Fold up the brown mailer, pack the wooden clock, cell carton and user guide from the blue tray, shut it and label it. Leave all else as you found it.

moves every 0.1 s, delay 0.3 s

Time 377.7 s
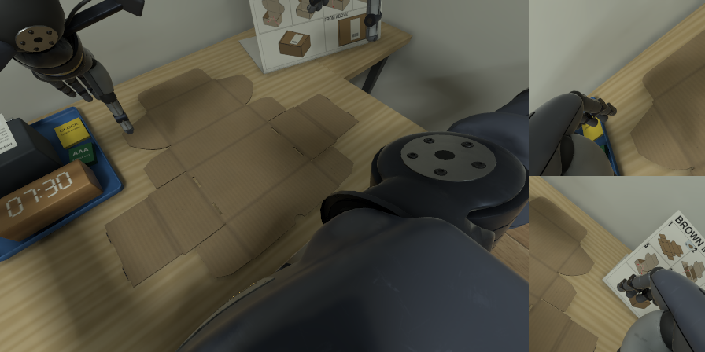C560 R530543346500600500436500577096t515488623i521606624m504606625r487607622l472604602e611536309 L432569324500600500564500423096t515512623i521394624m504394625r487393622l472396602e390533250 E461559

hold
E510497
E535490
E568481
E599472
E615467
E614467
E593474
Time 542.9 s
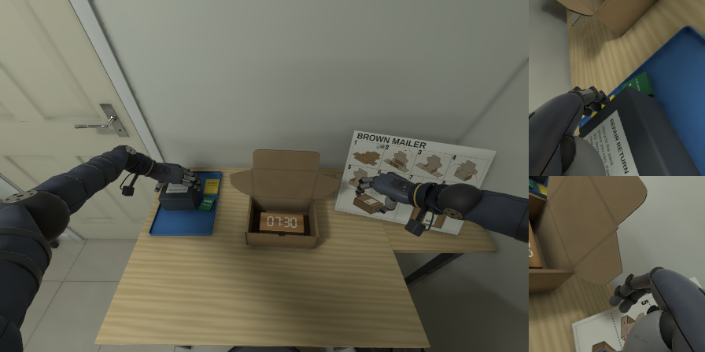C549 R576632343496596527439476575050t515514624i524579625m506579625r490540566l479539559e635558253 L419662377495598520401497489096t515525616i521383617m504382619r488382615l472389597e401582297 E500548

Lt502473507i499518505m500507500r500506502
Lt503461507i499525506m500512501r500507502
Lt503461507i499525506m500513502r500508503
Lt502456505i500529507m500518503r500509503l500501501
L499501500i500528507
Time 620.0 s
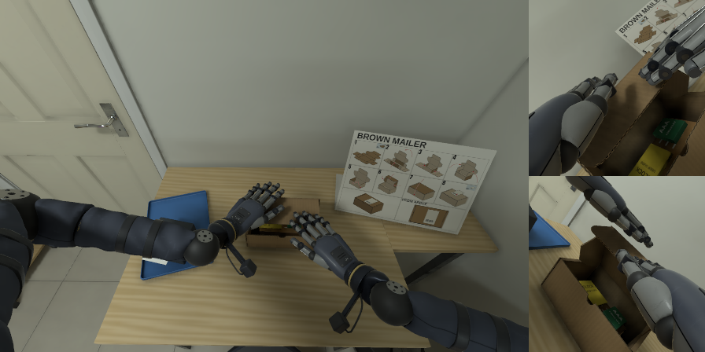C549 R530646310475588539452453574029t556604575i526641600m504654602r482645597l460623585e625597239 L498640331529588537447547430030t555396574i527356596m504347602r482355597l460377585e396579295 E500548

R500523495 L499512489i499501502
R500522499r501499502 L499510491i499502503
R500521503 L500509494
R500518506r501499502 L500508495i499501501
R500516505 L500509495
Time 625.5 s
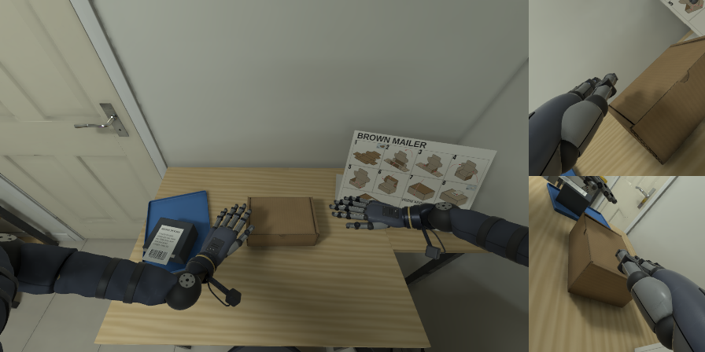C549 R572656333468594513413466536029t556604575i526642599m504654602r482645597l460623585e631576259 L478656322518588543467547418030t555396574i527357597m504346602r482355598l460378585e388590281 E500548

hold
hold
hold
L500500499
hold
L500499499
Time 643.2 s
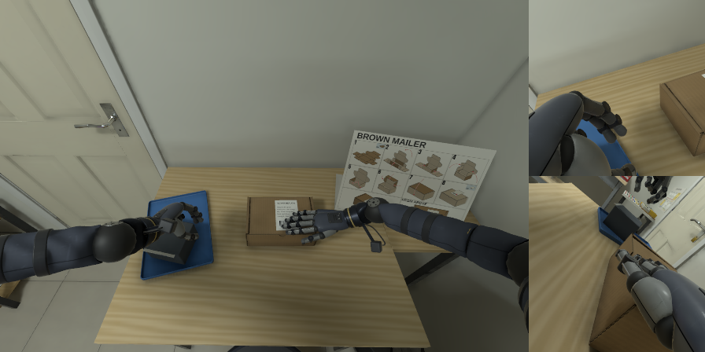C549 R539671332467594501406467503032t556604575i525645595m505655600r482646596l460623586e613592278 L450638325540591508510504401032t516477624i524430625m506430625r490460566l479461559e367566262 E500548

Ri502498501
Ri502497502r500497504
Ri502498501m500496505r500497503
Ri502497501r500497504 L500501501
Ri502499500m500496505r500497503 L500501502
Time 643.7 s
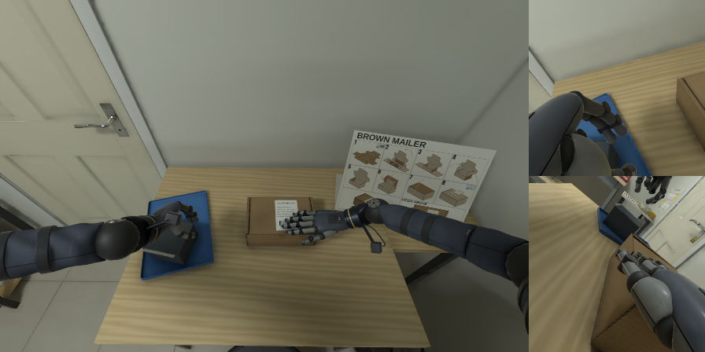C549 R539671332467594501406467503032t556604575i527645595m504655599r482646596l460622585e613592278 L449638325537593508516503401032t516477624i524430625m506430625r490460566l479461559e367566263 E500548

Ri502499499l500500501
Ri501498500m499495506
Ri501499499r500497503
Ri500500499r500498502
R502495499i499498503m500495505 L496501501498496501500t499509500i500490500m500490500
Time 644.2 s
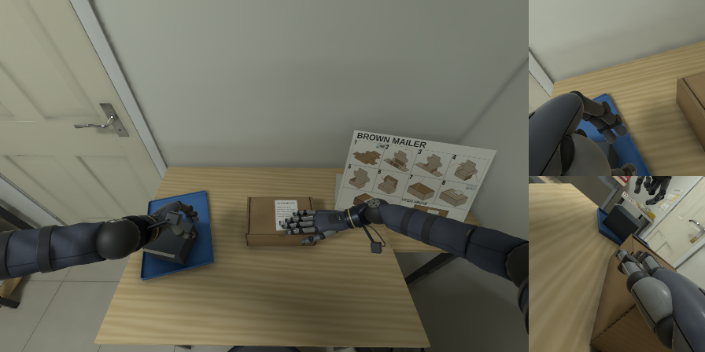C549 R539670332467594501406467503031t556604575i528645594m505655600r483645597l460623585e613592278 L449639325537593508516503401032t516477624i524430625m506430625r490460566l479461559e367566263 E500548

R504476499499500497500i498499504r500498501 L491502502495489503500t499517500i500482500m500482500
R514467498500504498500r500499500 L487502503493484505500t500524500i500476500m500475500
R531472494500509501500m500502498r500503496 L486502503493483506500t500526499i500478500m500474500e507499515
R543482490500512503500m500503496 L487502503493483506500t500520499i500484500m500481500
R548487490500513503500m500503497 L487502503493483506500t500511499
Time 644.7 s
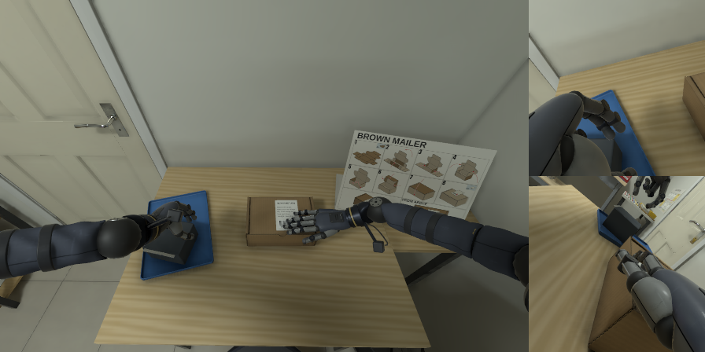C549 R540664332468595502405468504028t556604575i527643596m504650606r482641603l460623586e618586276 L446639326534594508526498404057t515489624i524417626m506417625r490460566l479461559e368566265 E500548

R548489490500513503500m500502498 L486502503492483506500i500495499
R547490490501513503500 L486503504492483507500
R546489490501513504500 L486503504493483507500
R547489490501513504500 L487504503493482506500
R537492492501510502500 L488505503493482506500
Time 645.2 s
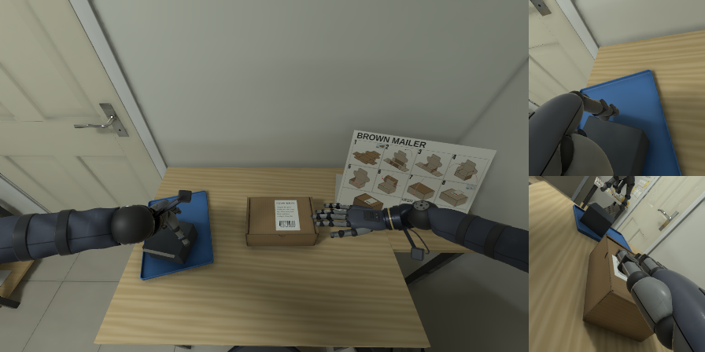C549 R563655327465593510410464525030t556604575i527643597m504653602r483641602l460623586e631577257 L438640327522598503556490418096t515512623i524396625m506394626r490460566l479461559e372567273 E500548

R518497496 L489506503492483506500e513502518
L489507504492483506500e512502517
R499500501499500500500 L490509505493483506500e514505517
R499500501 L491511504493483506500e516507517
L493511503492483506500
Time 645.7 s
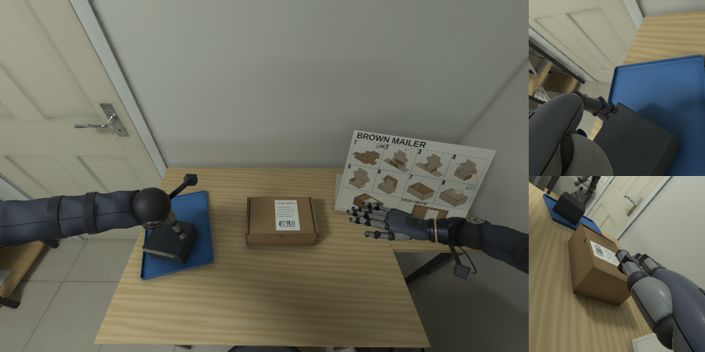C549 R580651324463591518417459538030t556604575i527643597m504654602r483641602l460623586e635571248 L431643329511599495580488442096t515512623i524394624m506394626r490460566l479461559e378569282 E500548

L494511503492483506500
L494512504493483506500
L495510504495487505500
L497505502497494502500
hold
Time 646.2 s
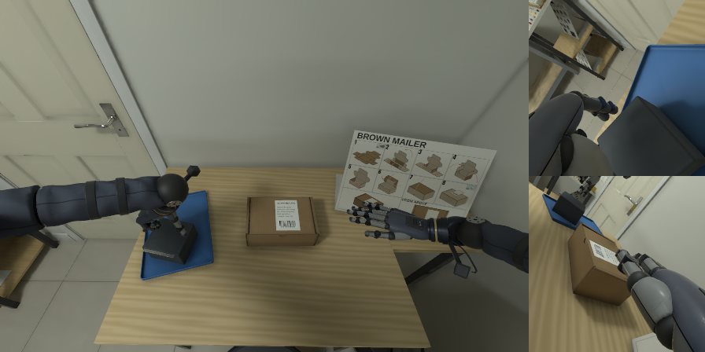C549 R580651324463591517417460538030t556604575i527643597m504654602r483641602l460623586e635571248 L426649330504599483596492472096t515512623i524394624m506394626r490460566l479461559e387573290 E500548

hold
hold
L500500500
hold
Lt500503499i500496498m500498499r500500501
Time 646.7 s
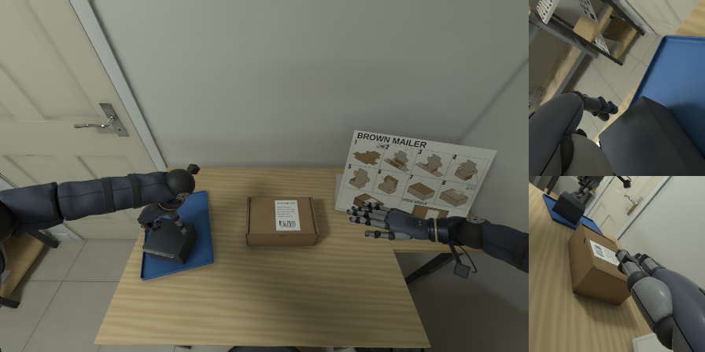C549 R580651324463592517417460538030t556604575i527643597m504654602r483641602l460623586e635571248 L425651331502598480598494481096t515512623i524394624m506394626r490460566l479461559e388574291 E500548

Lt499511495i499488493m500492495r499499514l500501505
Lt499518489i498481487m499485490r497477541l499494529
Lt502520486i497482487m498484489r496435545l494461545
Lt501514488i498487489m498485488r497414522l490420523
Lt502507493m499489491r500439501l490424497
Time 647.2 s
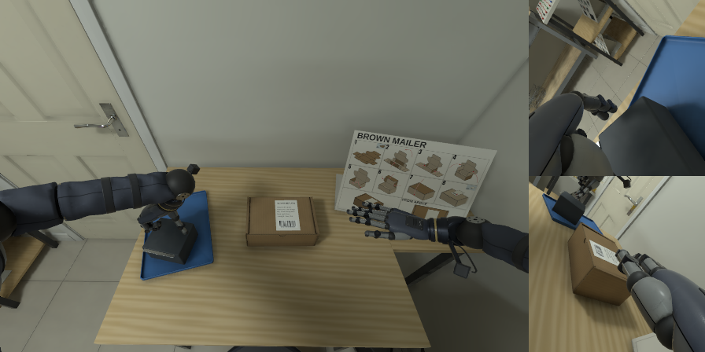C549 R580651324463592517417460538030t556604575i527643597m504654602r483641602l460623586e635571248 L425651331502598480598494480096t515516622i524390622m506391624r490460569l479461561e388574291 E500548

Lt498503497l496453479
Lt499501499r501489494
L500501500l501494493
L500509500
L500517500
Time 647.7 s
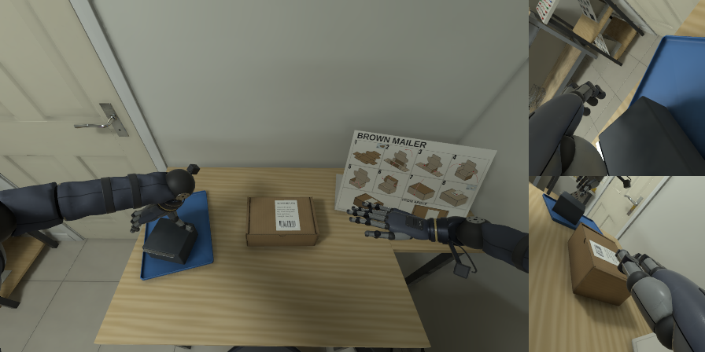C549 R580651324463592517417460538030t556604575i527643597m504654602r483641602l460623586e635571248 L425651331502598480598494480096t515536607i521370607m504370608r487377609l469378588e388574291 E500548

L500521500
L500520500
L500517499
L500513499
L500508500
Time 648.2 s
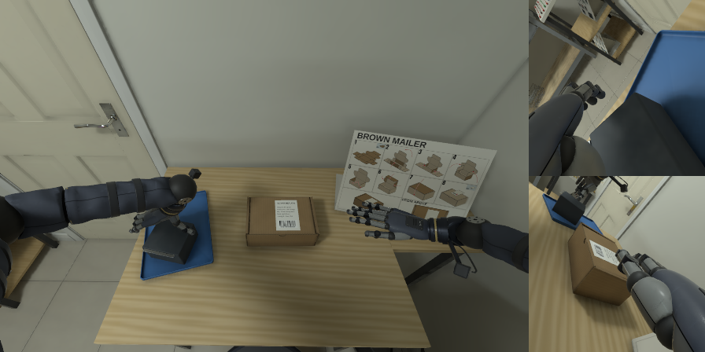C549 R580651324463592517417460538030t556604575i527643597m504654602r483641602l460623586e635571248 L425657331502598480598494480096t515536607i521370607m504369608r487370605l469375583e390577291 E500548

hold
hold
hold
hold
hold
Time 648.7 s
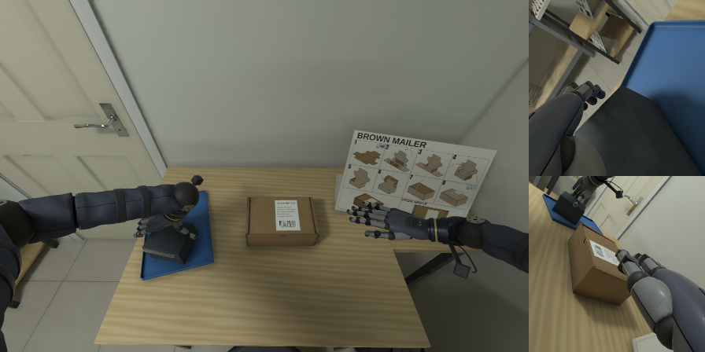C549 R580651324463592517417460538030t556604575i527643597m504654602r483641602l460623586e635571248 L425663331502598480598494480096t515536607i521370607m504369608r487370605l469375583e391580291 E500548

L500499499
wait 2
Rr500503496
hold
Lt500496503i500504504m500505504r500504504l501504505
Lt500489509i500512510m500512510r500512510l503510511
Lt500488509i500512510m500512510r500512510l502510511
Lt500491507i500513509m500512509r500513509l501511510
Lt500494504i500513508m500512508r500513508l500512509
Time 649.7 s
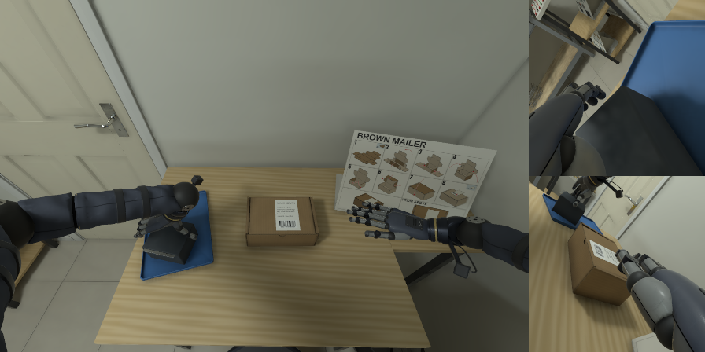C549 R580651324463592517417460538030t556604575i527643597m504654602r483641602l460623586e635571248 L425662331502598480598494480096t515532610i521374611m504374612r487374609l470379588e391580291 E500548

Lt500500501i500501500m500512507r500513506l500511508
L501501499500500500500t500509493m500513504r500507503l501509506
Lt501493502i500512504m500502499r500502501l500501501
L503501499t501475509i500521507m500508500r500504501
Lt502459512i499527508m500512501r500507502
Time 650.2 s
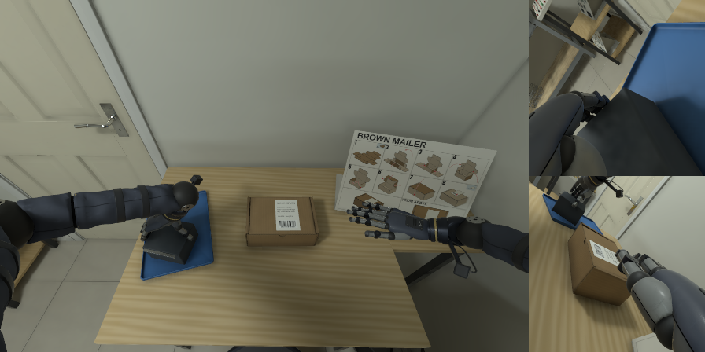C549 R580651324463592517417460538030t556604575i527643597m504654602r483641602l460623586e635571248 L425662331502598480598494480096t515527615i521384618m504389624r487390620l472396602e391580291 E500548

Lt502463508i499525506m500513501r500508502
Lt502458507i499531508m500519503l501503502
Lt502457506l501504502
Lt502458506
Li500533508
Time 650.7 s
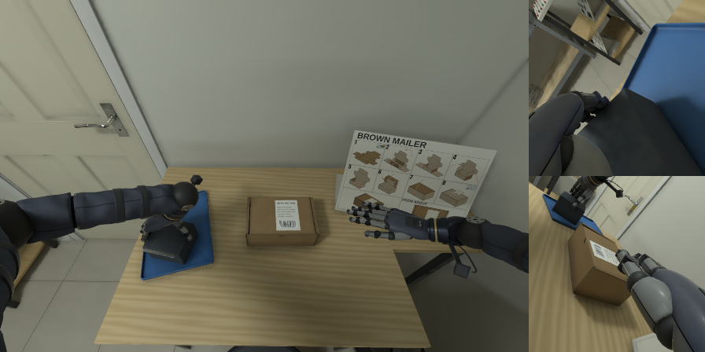C549 R580651324463592517417460538030t556604575i527643597m504654602r483641602l460623586e635571248 L425662331502598480598494480096t515521619i521389620m504390623r487390620l471395602e391580291 E500548

hold
hold
L502502504499500500500e504497505
L502502509499501500500t501460506i499536509r501509502
L502502517500502500500
L502502525500503500500
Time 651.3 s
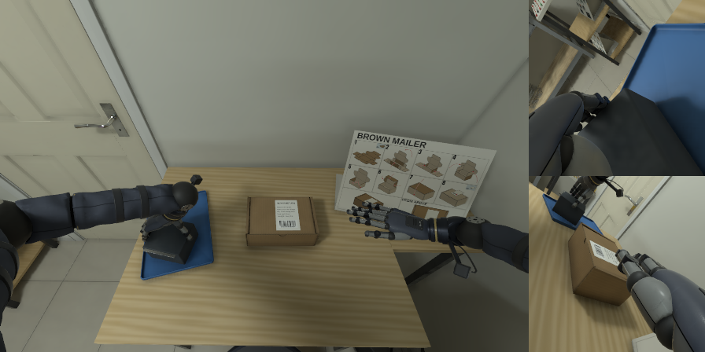C549 R580651324463592517417460538030t556604575i527643597m504654602r483642602l460623586e635571249 L425662331502598480598494480096t515520620i521386620m504389623r487389620l472399604e391579292 E500548

L501502532500505500500m501518502r501507502
L500502536500506500500
L500502537500506500500t500459506i502535508r501506502
L500502536500505500500
L500502532500505500500
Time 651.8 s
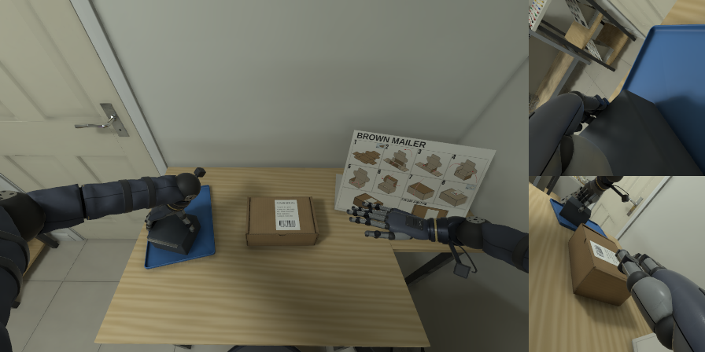C549 R580651324463591517417460538030t556604575i527643597m504654602r483642602l460623586e635571249 L425661343501598480596494474096t516522619i519386620m503391624r487391620l472399604e396579296 E500548

L500502528500505500500
L500502522500504500500t498459506r501507502e513498509
L500502516500503500500
L501502510
hold
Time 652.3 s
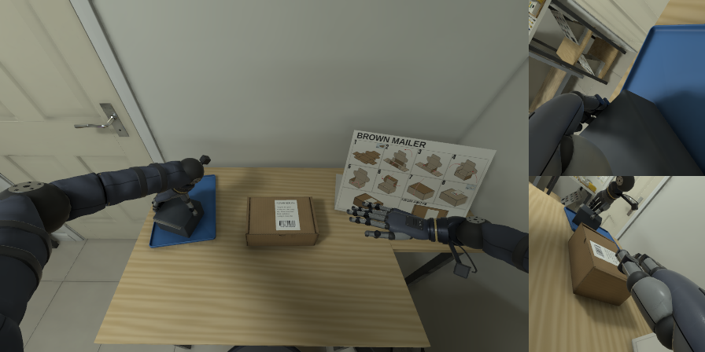C549 R580651324463591517417460538030t556604575i527643597m504654602r483642602l460623586e635571249 L424661357500598480594494467096t516522619i519388621m503391624r487391620l472399604e403579301 E500548

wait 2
L500501503
L500499504500503500500t497459506m502516502r501508502
L502498507500510500500
L503498509500517500500
L504498509499520500500
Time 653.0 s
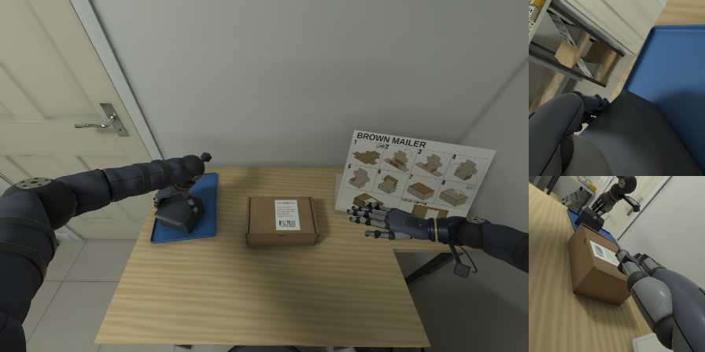C549 R580651324463591517417460538030t556604575i527643597m504654602r483642602l460623586e635571249 L424661359499598480594494467096t515522619i520388621m503391624r487391621l472399604e404578302 E500548

L503499508500521501500t489459506i502533508r501509502
L504499507500522501500t485459505
L503499506500523501500t483459505e492493497
L502499505501523501500t481459505i503534508m502515501r502508502e490492496
L500499505501523500500t480459505i503535508m503515501e488492495
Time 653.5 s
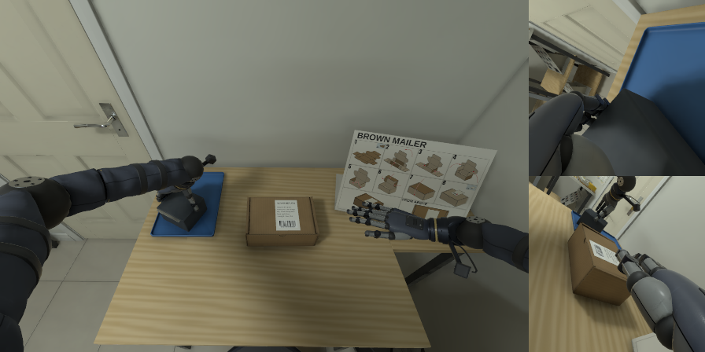C549 R580651324463592517417460538030t556604575i527643597m504654602r483642602l460623586e635570248 L426661362494598481581493442096t523523619i519387621m503392625r487394621l472399604e402577300 E500548

L500499505501523500500t479459505
L500499504501523501500t479459505i503534508
L501499504500523500500
L500499505500522500500
L500499505500522500500t483458505r501508502
